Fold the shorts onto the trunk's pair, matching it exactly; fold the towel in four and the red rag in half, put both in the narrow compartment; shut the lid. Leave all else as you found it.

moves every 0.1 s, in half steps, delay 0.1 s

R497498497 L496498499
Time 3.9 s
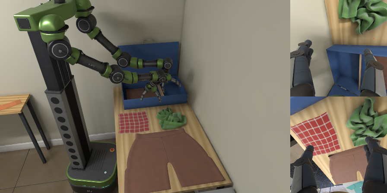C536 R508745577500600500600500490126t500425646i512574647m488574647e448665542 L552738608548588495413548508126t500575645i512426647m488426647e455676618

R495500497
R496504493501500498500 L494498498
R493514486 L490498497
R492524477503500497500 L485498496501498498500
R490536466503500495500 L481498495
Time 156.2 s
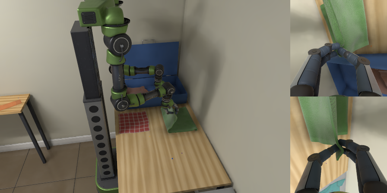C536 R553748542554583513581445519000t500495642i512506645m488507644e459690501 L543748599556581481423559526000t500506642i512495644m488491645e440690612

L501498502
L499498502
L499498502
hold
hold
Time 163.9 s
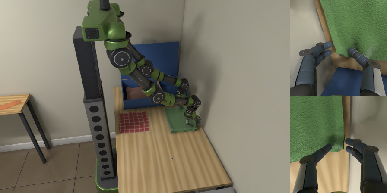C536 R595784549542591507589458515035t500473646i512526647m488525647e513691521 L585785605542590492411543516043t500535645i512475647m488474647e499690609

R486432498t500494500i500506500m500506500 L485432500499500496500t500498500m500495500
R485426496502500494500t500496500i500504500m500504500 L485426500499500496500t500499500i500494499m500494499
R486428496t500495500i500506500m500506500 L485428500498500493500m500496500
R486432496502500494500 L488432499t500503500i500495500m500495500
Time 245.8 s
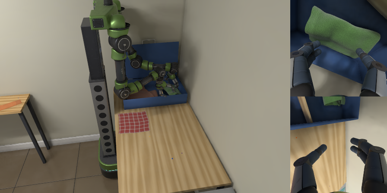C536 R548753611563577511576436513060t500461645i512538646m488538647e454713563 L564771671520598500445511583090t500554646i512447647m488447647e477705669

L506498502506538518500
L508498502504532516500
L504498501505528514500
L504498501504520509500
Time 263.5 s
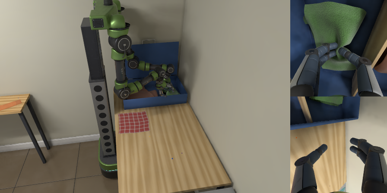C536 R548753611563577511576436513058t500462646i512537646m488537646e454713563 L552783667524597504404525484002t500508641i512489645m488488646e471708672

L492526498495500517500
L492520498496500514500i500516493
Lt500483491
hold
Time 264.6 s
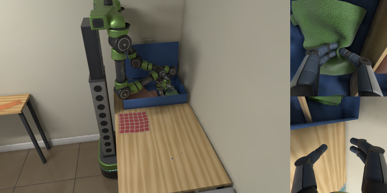C536 R548753611563577511576436513058t500462646i512537646m488537646e454713563 L551787667516599503403516484003t500509642i512489645m488488645e476706672

L510492503501500496500t500512503i500490502m500491502
L508490502t500513502i500486501m500486501
L506488502502500494500t500505500i500494500
L504484501503500490500t500505500i500494500m500487500
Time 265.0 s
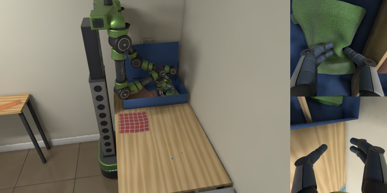C536 R548753611563577511576436513058t500462646i512537646m488537646e454713563 L553786667517598503403517484030t500525646i512477647m488478647e477706672

L500478500502500486500m500490500
L501468498503500482500t500505500i500495500m500490499
L496462499504500478500t500505500m500496499
L498458499505500474500t500505500i500495500m500500499
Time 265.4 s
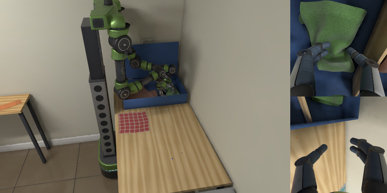C536 R548753611563577511576436513058t500462646i512537646m488537646e454713563 L553783667523597504404523484045t500530646i512471647m488465647e473707672

L496456499505500474500t500504500i500496500m500502500
L500454500505500474500
L502450501505500474500t500503500i500497500m500500501
L506448502505500474500
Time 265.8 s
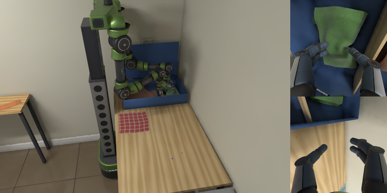C536 R548753611563577511576436513058t500462646i512537646m488537646e454713563 L554776667536593506408536485053t500535646i512466647m488464646e464710672

L506446502505500474500t500502500i500497500m500499500
L506454502504500478500i500498500
L506462502503500482500t500501500
hold
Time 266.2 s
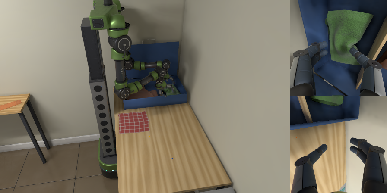C536 R548753611563577511576436513058t500462646i512537646m488537646e454713563 L555768668548587508414549486056t500537646i512464647m488464646e457712672

hold
L501494498
hold
hold
hold
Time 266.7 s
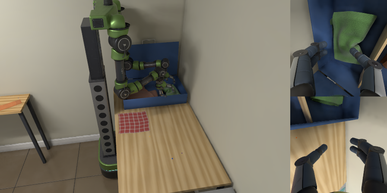C536 R548753611563577511576436513058t500462646i512537646m488537646e454713563 L556765668552585509416553486057t500538646i512463647m488463646e456712673

R503500513t500499500i500501500m500501500 L495500511498498499500t500501500i500499500m500499500
R511502528502500501500t500498500i500502500m500502500 L494500523t500502500i500498500m500498500
R525504554505500503500 L492502545494496498500
R536506576509502504500i500502500m500502500 L490504561492494500500t500502500i500498500m500498500
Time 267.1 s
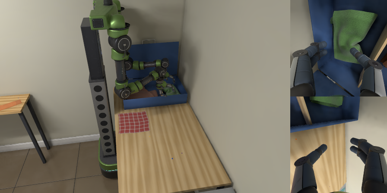C536 R549753613563577511576436512060t500461646i512538646m488538646e455713563 L556765669552585508416553485059t500539646i512462647m488462646e455712673

R543508594511502507500t500499500 L488504576490492499500
R546510601511502507500t500498500i500502500m500502500 L487506579490492499500t500502500i500498500m500498500
R542512598510502509500 L489506572492492500500
R537514588510502509500t500499500 L490506560494492500500
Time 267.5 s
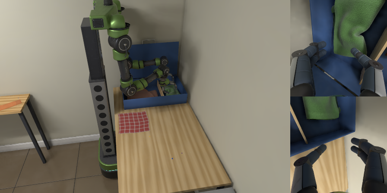C536 R556755628561578514578438508063t500459646i512539646m488539646e465713570 L554766681552585506417552479063t500541646i512461647m488461646e454712675

R528520574511504511500 L493508542495494503500
R521526561511504513500 L497510528497494505500
R517536552510504517500 L497516518496496507500
R514544547509504519500 L499522512497496510500
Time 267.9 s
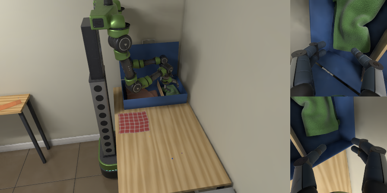C536 R561758640556581517582443503064t500459646i512540646m488540646e475711578 L553768688550586505417550475064t500541646i512460646m488460646e454712676

R514552543508504523500 L499526510497496512500
R511556538508504523500t500499500i500501500m500501500 L500528508496498514500t500501500i500499500m500499500
R507558529506502524500 L500530506496498515500
R505556520505502522500 L499532504496498515500
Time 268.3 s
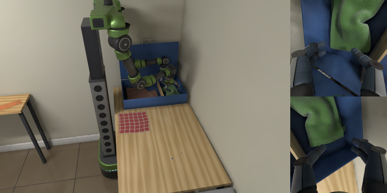C536 R563767647546586520588453499065t500459646i512540646m488540646e482708584 L554772690545589504415544472064t500541646i512460646m488460646e458711677

R501552511501500521500 L499532502497498518500
R501550504499500520500 L498532499497500518500
R499548502499500520500 L498532499497500520500
R498546499497500520500 L496534499497500520500
